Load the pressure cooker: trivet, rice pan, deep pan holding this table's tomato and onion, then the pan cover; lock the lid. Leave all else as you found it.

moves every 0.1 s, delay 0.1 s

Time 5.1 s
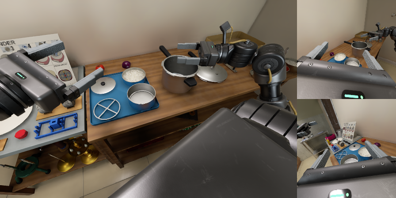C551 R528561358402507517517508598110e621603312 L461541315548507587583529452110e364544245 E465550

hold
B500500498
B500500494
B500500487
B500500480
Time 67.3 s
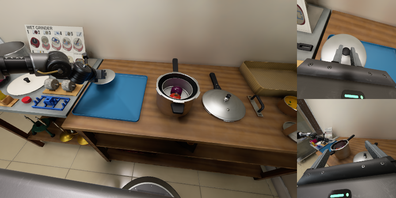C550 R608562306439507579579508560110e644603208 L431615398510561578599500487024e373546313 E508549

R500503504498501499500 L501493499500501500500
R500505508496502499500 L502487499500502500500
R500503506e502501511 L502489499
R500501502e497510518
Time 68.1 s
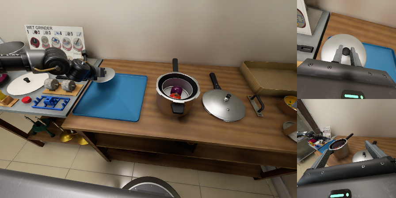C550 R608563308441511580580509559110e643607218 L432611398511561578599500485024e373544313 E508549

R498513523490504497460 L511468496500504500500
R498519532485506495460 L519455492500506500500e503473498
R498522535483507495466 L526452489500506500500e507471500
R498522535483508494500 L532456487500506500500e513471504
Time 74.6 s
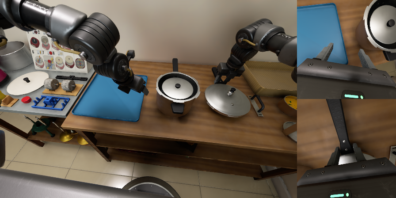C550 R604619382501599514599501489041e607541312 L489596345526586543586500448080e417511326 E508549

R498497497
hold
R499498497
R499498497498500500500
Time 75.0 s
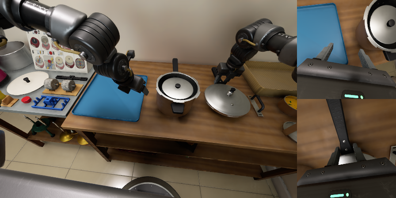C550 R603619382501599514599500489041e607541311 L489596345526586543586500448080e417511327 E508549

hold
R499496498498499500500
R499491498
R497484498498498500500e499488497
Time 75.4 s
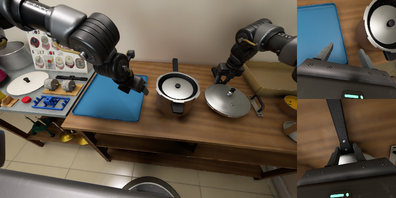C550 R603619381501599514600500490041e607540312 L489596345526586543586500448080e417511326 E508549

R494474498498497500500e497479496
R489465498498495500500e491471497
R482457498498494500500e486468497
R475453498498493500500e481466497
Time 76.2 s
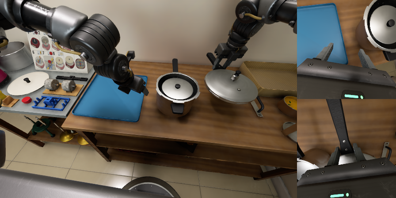C550 R586590381498599514600501507041e595517310 L489597345526586543586500448080e417512327 E508549

R448475498498492500500e464481500
R446480498498492500500e463488501
R445485498498492500500e461494502
R443490498498492500500e459497503
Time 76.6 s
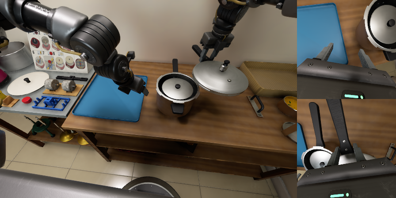C550 R564581381497599514598500518041e580511311 L489597345526586543586500448080e418512327 E508549

R443496498498492500500e458501503
R443502498498492499500e458505503
R446510498498492499500e460510504
R452518498498492500500e466515504
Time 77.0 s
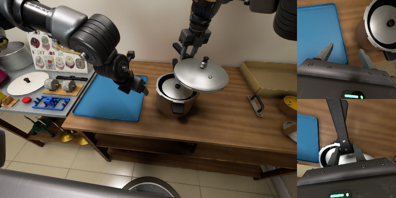C550 R540581381495599513596500529041e564512313 L489597345526586543586500448080e418512327 E508549

R460523498498493500500e473519503
R469525498498494499500
R480522498498495499500
R488518497
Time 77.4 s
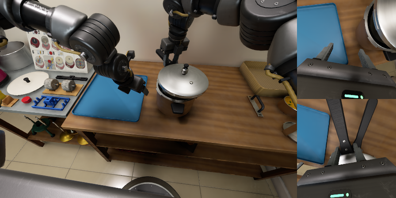C550 R524590381494599512592501538041e554519315 L489597345526586543586500448080e417511327 E508549

R496511497
R499505497498499500500
hold
R501499497
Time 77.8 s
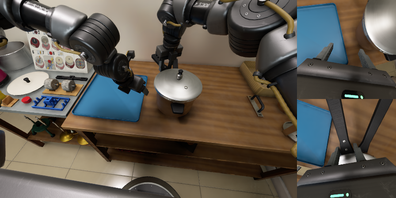C550 R521595381493599512591501541041e554521315 L489597345526586543586500448080e417511327 E508549

R501499497499500498500
hold
hold
hold
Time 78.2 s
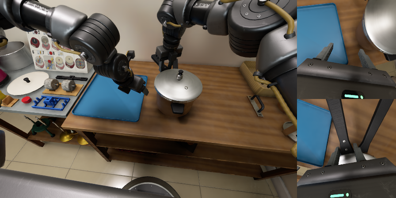C550 R522595381494599513591500541041e554521315 L489597345526586543586500448080e418511327 E508549

hold
R501498498
R502498497
R502498497
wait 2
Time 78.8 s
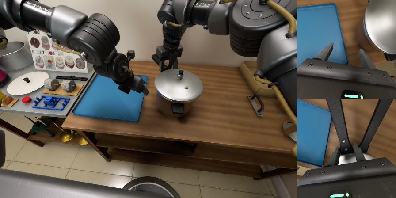C550 R522595381494599513591500541041e555521315 L489597345526586543586500448080e417511327 E508549

hold
R500499498 L503500494499498499500
R500500498 L508501488497496498500
R501502498 L516502477495493496500e522491500
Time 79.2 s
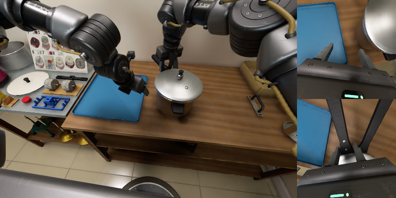C550 R522596381494599513591500541041e555521316 L491597343526587542587498451080e420511327 E508549

R501503498 L523504468493489493500e532489499
R501504497 L529505463491487492500
R501504497 L533505464491486491500
R501504498 L537505471491485491500
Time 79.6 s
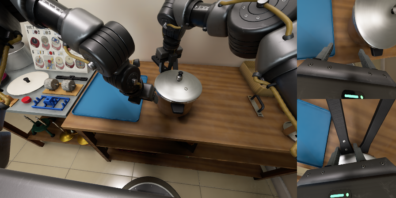C550 R522598381494599513591500541041e555522316 L502599329528588537593483468080e435507327 E508549

R501504498 L540506477490486492500
R501503498 L542505484492489493500
R501504498 L541504488494491495500
L537503493497495498500
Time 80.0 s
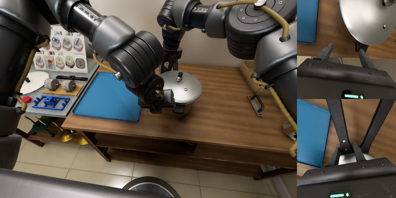C550 R522598381495599512591500540041e554523316 L522601321531590532595471489080e452509327 E508549

L532503497499498502500e535499491
L523505501500499508500
L515508504501500513500
L509510506502500516500
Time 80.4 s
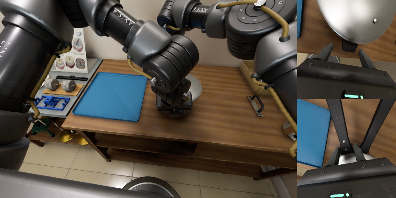C550 R522598381495599512591500540041e554523316 L530603322521592532598481490080e468509322 E508549

L504510508502500516460
L501507507502500512460
L500504504501500507460
L500502502501500503460
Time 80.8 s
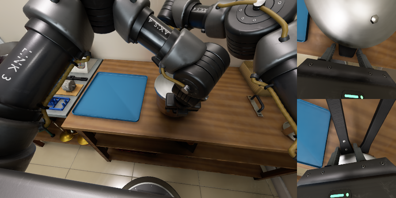C550 R522598381495599512591500540041e554523316 L531607324505594534599499489053e479510317 E508549

L499501501500500502460
R502504499499501500500 L499501501500500501490
R503504499499502500500 L499501501500500501490
R505504500499504500500 L499501501500500501490
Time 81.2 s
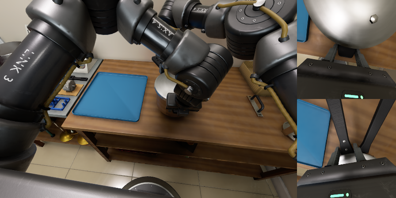C550 R522598381495599512592500539041e554523316 L531607324504594534599499490053e479510318 E508549

R507504500499506500500
R510504501499508500500
R512504501499510499500
R514504501499512499500
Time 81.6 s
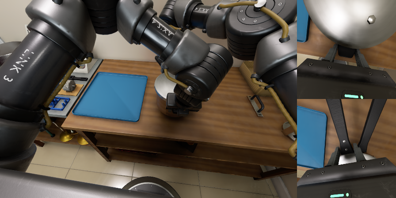C550 R526598382496599513596500529041e555524317 L531607324504594534599499489053e479510318 E508549

R515504501499513499500
R515504501499514499500
R516504500499514499500
R516504499499514500500
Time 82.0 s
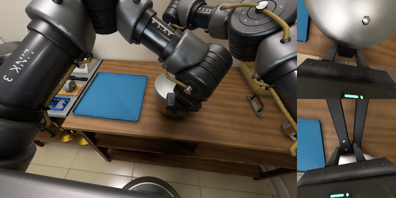C550 R531598384499599513599500511041e557525317 L531607324505594534599499489053e479510318 E508549

R516504499499514499500
R515504498499513499500
R515504497499513500500e516496499
R515504497499513499500e516495498
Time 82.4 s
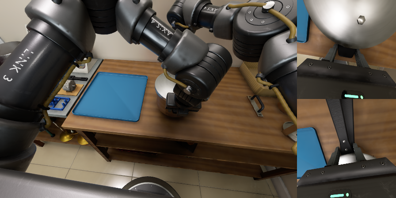C550 R537599384501599514600500494041e561525317 L531607324505594534599499488053e479510318 E508549

R514504497499512499500e513499499 L501501502501498501500
R512504496499511499500e511502499
R511504496499509500500e510502498
R510503497498509500500e508501498 L501501502
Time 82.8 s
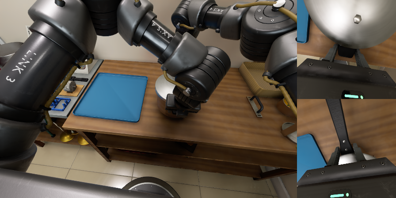C550 R541599383503599514598500483041e565524317 L531607324505594534599500486053e479511318 E508549

R508503497498508499500e506500498
R506503497498507499500e504499498
R504504497498507499500e502500497
Re501501498 L500501502
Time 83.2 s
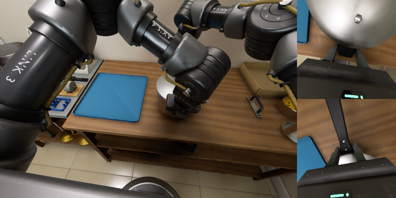C550 R542600383503599514598500479041e566523317 L531608324505594534599500486053e480511318 E508549

hold
hold
hold
R501501497499502499500 L500501501500498500500
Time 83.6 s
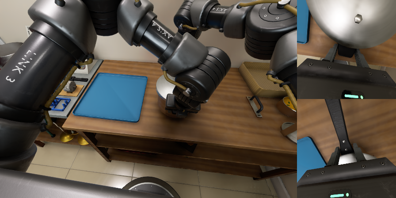C550 R542600383503599513598500478041e565523317 L531608324505594534599500486053e480511318 E508549

R501500497500500500529 L500501500500500500528
hold
hold
hold
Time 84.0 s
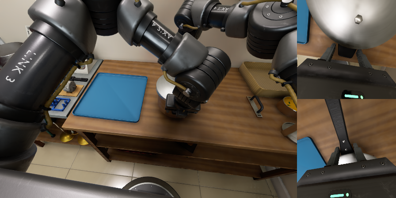C550 R542600382503599513598500478057e566523317 L531608324505594534599500486080e479511318 E508549

hold
hold
R499499500
R500495500 L499499498500500498500
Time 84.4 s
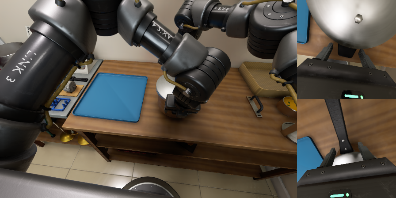C550 R542600382503599513598500478070e566523317 L531608324505594534599500486081e479511318 E508549

R500490500 L499497496500500496500
R501482499502500500500 L499494495499500491500
R503476499503499499500 L498492494498500487500
R510475498507500498500 L493491494498500485500
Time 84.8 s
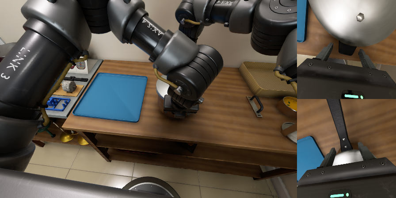C550 R543593382503599516598500479070e567518315 L530606322516593533598488486081e472510321 E508549

R515478497512500497500 L489490495498501485500
R520481496516499497500 L480491498499501488500
R522483496518499497500 L472494502500502493500
R522483495519500496500 L463496506503504499500
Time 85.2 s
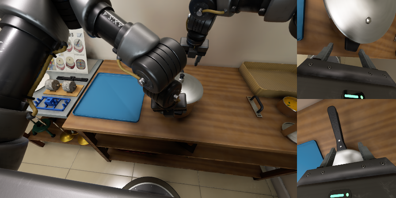C550 R551585381508593536598500480070e585510310 L522603321532589531595471485081e455511327 E508549

R521483495520500496500 L457496511506507503500e462493502
R522483495519499496500 L456493515509509505500
R523483495519499496500 L458491519511511507500
R522485495518500496500 L462488524513513508500
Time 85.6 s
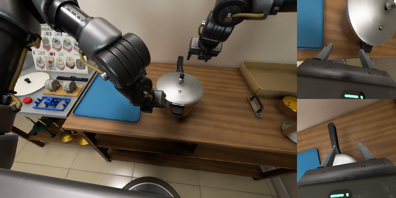C550 R560577379512578561598500480070e599506303 L505600327531587538593480470081e438508327 E508549

R520486495516500497500 L465487527513513508500
R514489497512500498500 L469486526511511507500
R508493498508500498500 L474487524510509506500
R504497499 L482490518507507505500e476498495
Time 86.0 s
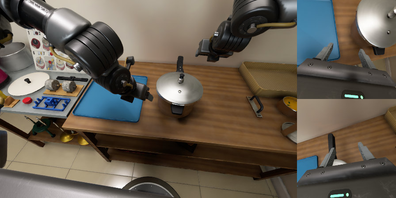C550 R566572377515565575598501480070e606505299 L491594338530583547588496452081e421508326 E508549

L489494510504504503500
L495497505502502501500
hold
hold
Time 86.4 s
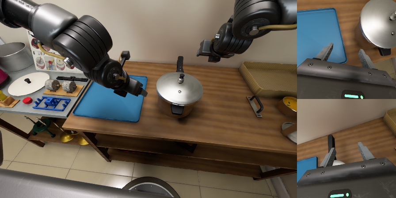C550 R567572377515564575598500480070e606505299 L488593341530582549586500448081e417508325 E508549

hold
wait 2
R500500501
R500500502
hold
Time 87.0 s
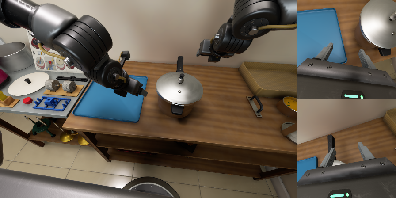C550 R567572377515564575598500480070e606505299 L488593341530582549586500448081e417508325 E508549

hold
hold
hold
hold
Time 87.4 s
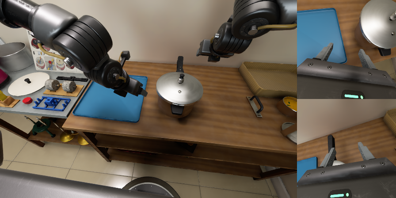C550 R567572378515564575598500480070e606505299 L488593341530582549586500448081e417508325 E508549

hold
hold
hold
hold
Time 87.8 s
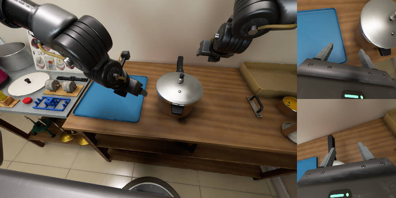C550 R567572378515564575598500480070e606505299 L488593341530582549586500448081e417508325 E508549

done
